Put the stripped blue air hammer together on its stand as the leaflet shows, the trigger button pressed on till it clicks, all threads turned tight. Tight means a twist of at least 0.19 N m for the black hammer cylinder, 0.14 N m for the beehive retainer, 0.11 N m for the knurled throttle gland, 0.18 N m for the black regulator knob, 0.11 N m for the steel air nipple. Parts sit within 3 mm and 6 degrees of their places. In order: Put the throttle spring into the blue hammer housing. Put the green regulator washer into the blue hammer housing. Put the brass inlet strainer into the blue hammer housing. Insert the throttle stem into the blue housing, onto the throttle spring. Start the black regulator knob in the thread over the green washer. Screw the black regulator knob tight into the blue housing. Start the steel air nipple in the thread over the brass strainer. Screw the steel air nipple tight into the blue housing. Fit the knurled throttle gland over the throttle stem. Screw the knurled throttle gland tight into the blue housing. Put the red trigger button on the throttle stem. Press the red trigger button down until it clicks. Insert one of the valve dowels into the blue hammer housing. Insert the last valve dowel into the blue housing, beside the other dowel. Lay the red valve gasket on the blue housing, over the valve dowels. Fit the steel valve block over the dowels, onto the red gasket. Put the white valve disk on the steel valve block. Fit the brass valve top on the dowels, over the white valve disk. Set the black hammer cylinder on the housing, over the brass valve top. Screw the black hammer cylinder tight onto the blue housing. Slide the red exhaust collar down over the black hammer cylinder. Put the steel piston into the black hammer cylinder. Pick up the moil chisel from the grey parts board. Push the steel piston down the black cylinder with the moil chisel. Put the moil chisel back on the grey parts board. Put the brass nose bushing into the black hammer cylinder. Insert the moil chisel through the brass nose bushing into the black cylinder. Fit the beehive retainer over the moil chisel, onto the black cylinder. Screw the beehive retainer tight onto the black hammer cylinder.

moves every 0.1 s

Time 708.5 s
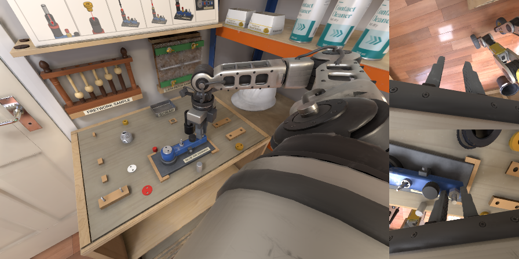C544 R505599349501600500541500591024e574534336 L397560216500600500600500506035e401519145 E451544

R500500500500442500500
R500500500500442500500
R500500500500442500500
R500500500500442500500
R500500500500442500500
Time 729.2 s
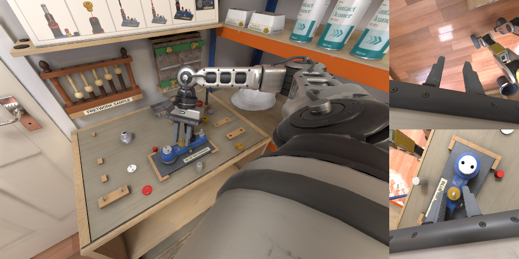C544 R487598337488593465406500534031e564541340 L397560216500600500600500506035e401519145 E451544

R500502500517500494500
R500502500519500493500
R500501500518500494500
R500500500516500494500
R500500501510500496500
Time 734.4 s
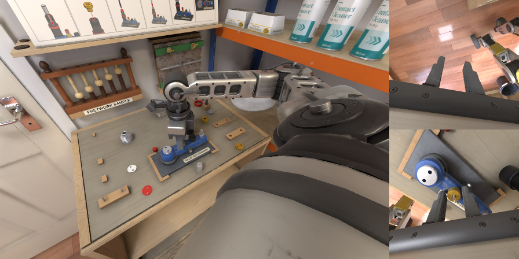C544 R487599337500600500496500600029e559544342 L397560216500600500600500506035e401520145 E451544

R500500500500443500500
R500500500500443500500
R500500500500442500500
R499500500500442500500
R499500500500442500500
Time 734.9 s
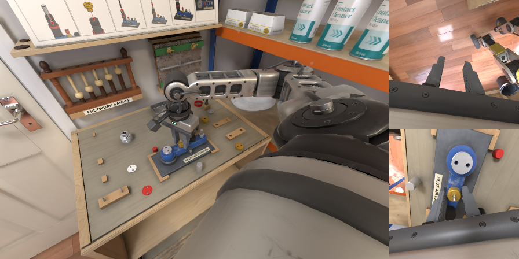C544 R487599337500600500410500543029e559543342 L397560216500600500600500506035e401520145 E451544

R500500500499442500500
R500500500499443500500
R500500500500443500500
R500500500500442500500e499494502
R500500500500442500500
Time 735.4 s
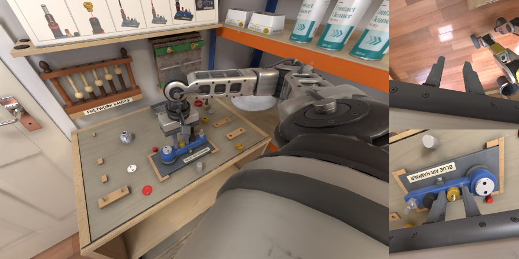C543 R487599337500600499420500440029e559542342 L397560216500600500600500506035e401519145 E451544

R500500500500443500500
R500500500500446500500
R500500500500466500500
R500500500500488500482
hold
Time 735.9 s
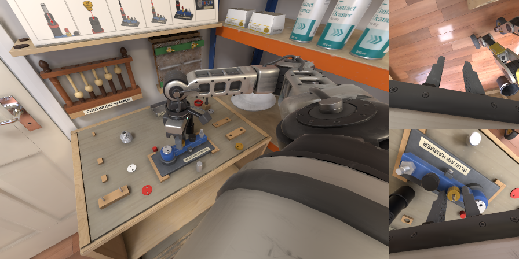C544 R487599338500600500481500402023e559541343 L397559216500600500600500506035e401519145 E451544

hold
hold
R500500500500504500500
R500500500500524500500
R500500500500546500500
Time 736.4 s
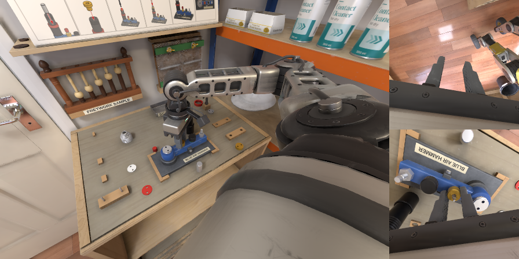C544 R487599338500600500457500410023e559541343 L397559216500600500600500506035e401519145 E451544

R500500499500556500500
R500500499500558500500
R500500499500558500500
R500500499500557500500
R500500499500557500500
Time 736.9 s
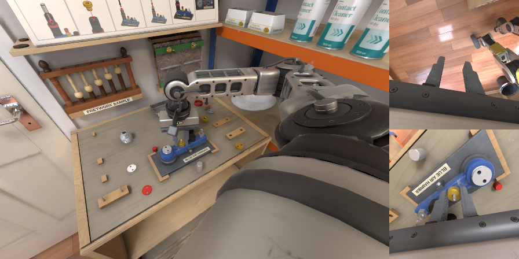C544 R487599338500600500400500495023e559542342 L397559216500600500600500506035e401519145 E451544

R499500499500558500500
R499500499500558500500
R499500499500558500500
R499500499500558500500
R499500499500558500500e500500500
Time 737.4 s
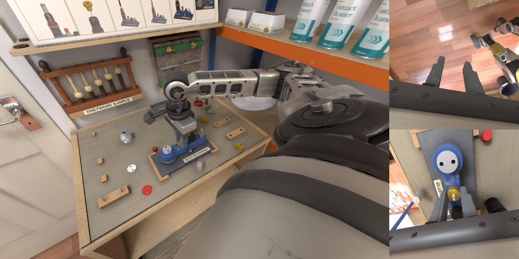C544 R487599338500600500450500587023e559544342 L397559216500600500600500506035e401519145 E451544

R499500499500558500500
R499500500500558500500
R499500500500558500500
R498500500500558501500
R499500500500558501500
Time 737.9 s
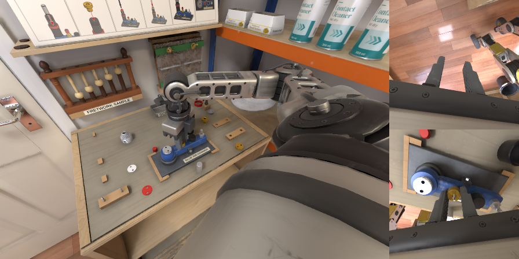C544 R487599337500600500544500590023e559545342 L397560216500600500600500506035e401520145 E451544

R499500500500558500500
R499500500500557500500
R499500501500558500500e500501500
R499500501500558500500
R499500501501558500500
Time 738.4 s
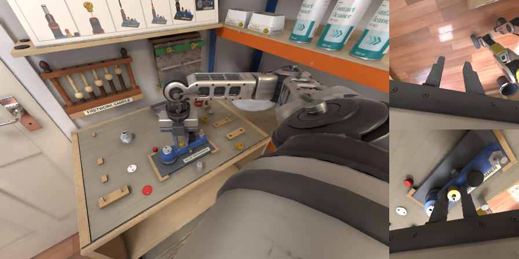C543 R487599337501600500600499492023e559546341 L397560216500600500600500506035e401520146 E451544

R499500501501558500500
R500500501500558500500
R500500501500558500500
R500501500501554500500e500500500
R500500500500534500500
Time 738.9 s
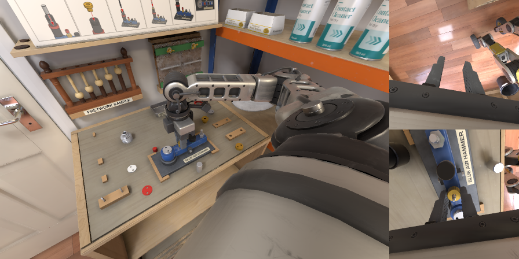C544 R487599337500600500546500411023e559548341 L397560216500600500600500506035e401520145 E451544

R500500500500512500500
hold
hold
R500500500500500500510
R500500500500500500506
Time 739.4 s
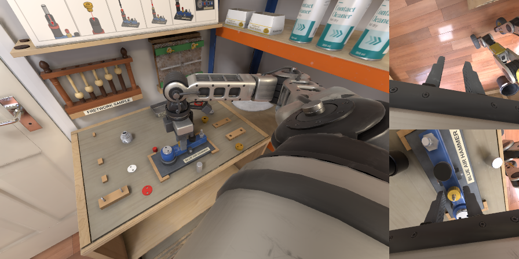C544 R487599337500600500541500409033e559547341 L397560216500600500600500506035e401520145 E451544

hold
hold
R500500500500496500500
R500500500500476500500
R500500500500454500500
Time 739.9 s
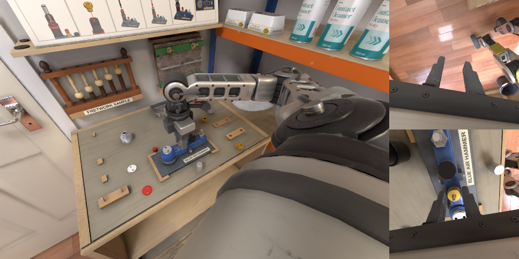C544 R487599337500600500563500422029e559547341 L397560216500600500600500506035e401520145 E451544

R500500500500444500500
R500500500500442500500
R500500500500442500500
R500500500500442500500
R500500500500442500500
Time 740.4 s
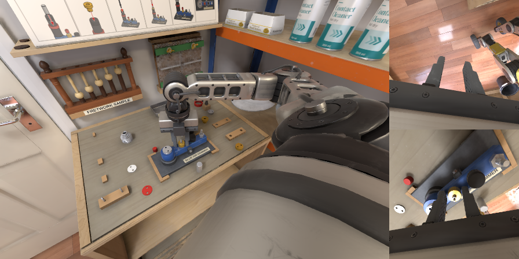C544 R487599337500600500598500519029e559546341 L397560216500600500600500506035e401520145 E451544

R500500500500442500500
R500500500500442500500
R500500500500443500500
R500500500500443500500
R500500500500442500500
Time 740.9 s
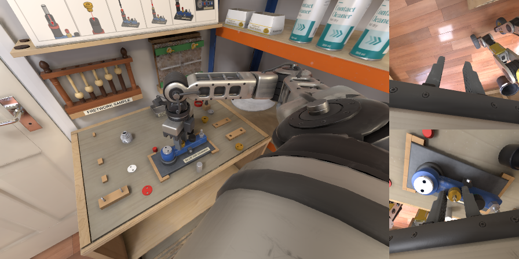C544 R487599337500600500539500592029e559545342 L397560216500600500600500506035e401520145 E451544

R500500500500442500500
R500500500500442500500e501495501
R500500500500442500500
R500500500500442500500
R500500500500442500500
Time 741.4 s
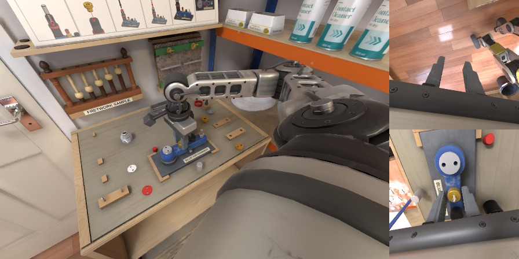C544 R487599337500600500437500577029e559544342 L397560216500600500600500506035e401520145 E451544

R500500500500442500500
R500500500500442500500
R500500500500443500500
R500500500500443500500
R500500500500442499500
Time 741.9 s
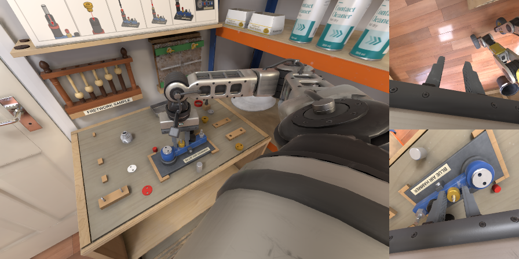C544 R487599337499600500405499470029e559543342 L397560216500600500600500506035e401520145 E451544

R500500500500442499500
R500500500500442500500
R500500500500442500500
R500500500500446500500e501496501
R500500500500466500500
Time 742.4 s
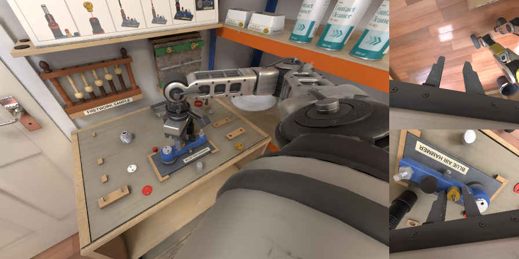C544 R487599337500600500470500405029e559542342 L397560216500600500600500506035e401520145 E451544

R500500500500488500482
hold
hold
hold
R500500500500504500500
R500500500500524500500
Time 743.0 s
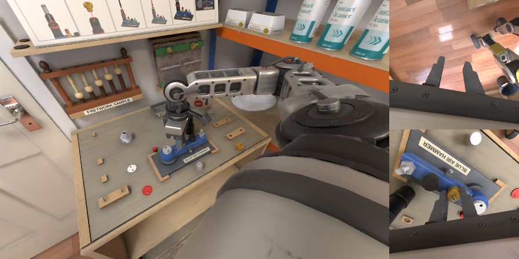C544 R487599338500600500478500402023e559542342 L397560216500600500600500506035e401520145 E451544

R500501500500546500500
R500501499500556500500
R500501499500558500500
R500501499500558500500
R500501499500557500500
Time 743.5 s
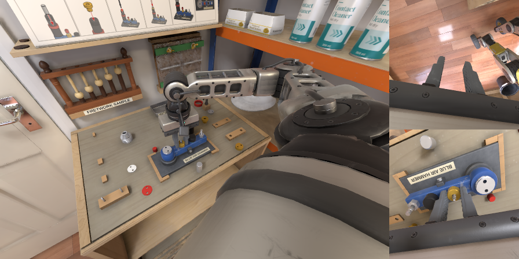C544 R487599338500600500407500464023e559543342 L397560216500600500600500506035e401520145 E451544

R500501499500557500500
R499501499500558500500e500498501
R499501499500558500500
R499501499500558500500
R499501499500558501500
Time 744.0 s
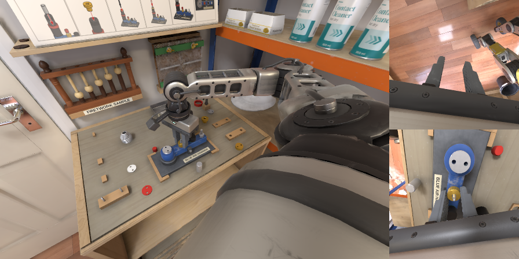C544 R487599338500600500425500566023e559543342 L397560216500600500600500506035e401519145 E451544

R499501499500558501500
R499501499500558500500
R498501500500557500500
R498501500500557501500
R498501500500558501500
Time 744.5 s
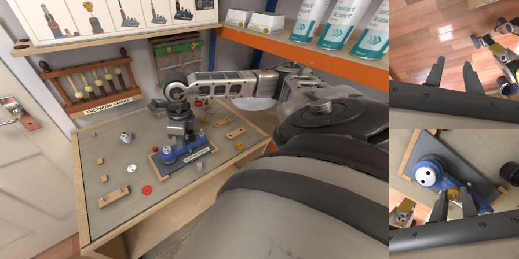C543 R487599338500600500523500597023e559544342 L397560216500600500600500506035e401519146 E451544

R499501500500558500500
R499501500500558500500
R499501501501558500500
R499501501501558500500
R499501501500558500500
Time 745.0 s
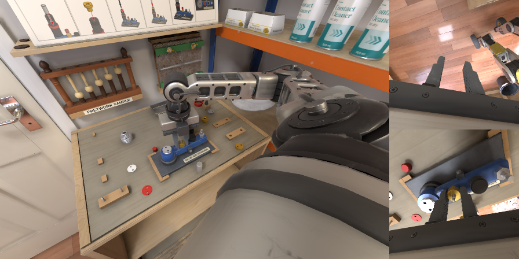C543 R487599337500600500597500525023e559546341 L397560216500600500600500506035e401519146 E451544

R499501501500558500500
R499501501501558500500e500501500
R500501501501558500500
R500501501500558500500
R500501501500554500500
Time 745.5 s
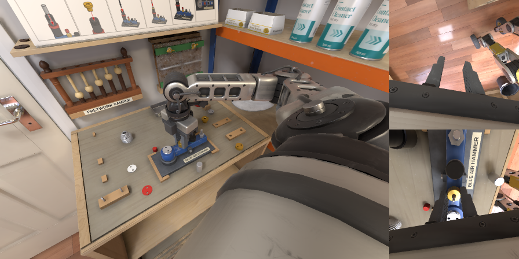C543 R487599337500600500567500426023e559547341 L397560216500600500600500506035e401519146 E451544

R500501500500534500500
R500501500500512500500
hold
hold
R500501500500500500510
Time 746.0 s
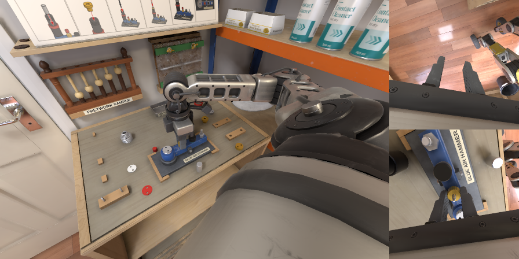C544 R487599337500600500542500409023e559548341 L397560216500600500600500506035e401519145 E451544

R500501500500500500506
hold
hold
R500500500500488500500
R500500500500466500500
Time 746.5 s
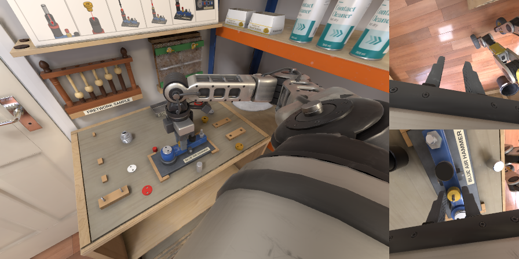C544 R487600337500600500554500416029e559548341 L397560216500600500600500506035e401519145 E451544

R500499501500451500500
R500499501500447500500
R500500500500446500500
R500500500500446500500
R500500500500446500500e501493502
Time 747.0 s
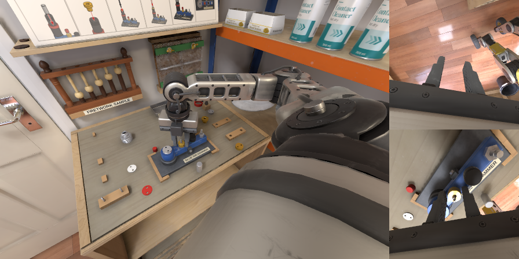C544 R487600338500600500600500500029e559547341 L397560216500600500600500506035e401519145 E451544

R500500500500446500500
R500500500500446500500
R500500500500446500500
R500500500500446500500
R500500500500446500500
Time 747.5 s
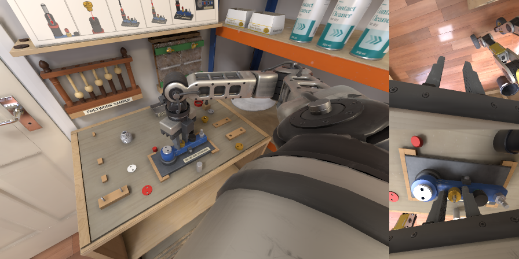C544 R487599338500600500561500579029e559545342 L397560216500600500600500506035e401519145 E451544

R500500500500446500500
R500500500500446500500
R500500500500447500500
R500500500500447500500
R500500500500446500500
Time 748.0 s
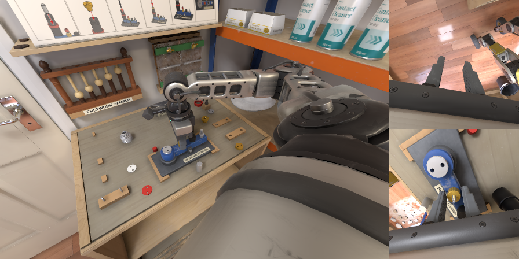C544 R487599338500600501456499590029e559544342 L397560216500600500600500506035e401519145 E451544

R500500500500446500500
R500500500500446500500
R500500500500446500500
R500500500500446500500
R500500500500446500500
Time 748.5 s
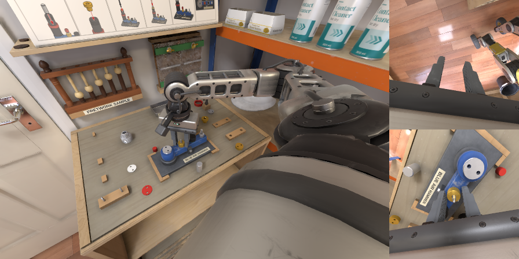C544 R487599337499600500402499520029e559543342 L397560216500600500600500506035e401519145 E451544

R500500500500446499500
R500500500500446499500e499497501
R500500500500458500500
R500500500500480500500
R500501500500495500482
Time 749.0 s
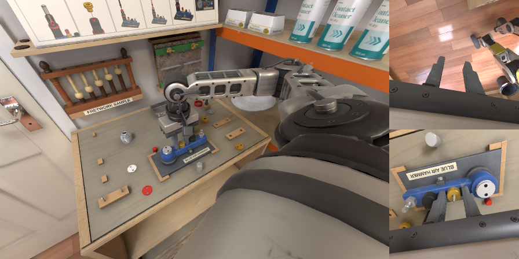C544 R487600337500600500417500444027e559543342 L397560216500600500600500506035e401520145 E451544

R500500500
hold
hold
R500500500500513500500
R500500500500536500500
R499500500500552500500
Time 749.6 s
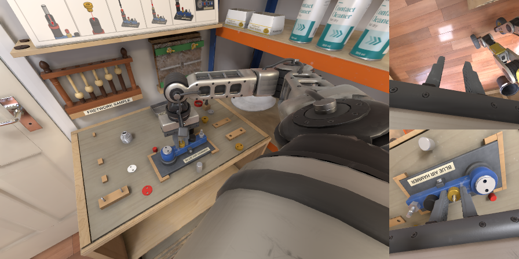C544 R487600338500600500406500466023e559543342 L397560216500600500600500506035e401520145 E451544

R499500500500557500500
R499500500500558501500
R499500500500557501500
R499500500500557500500e500498501
R499500500500558500500
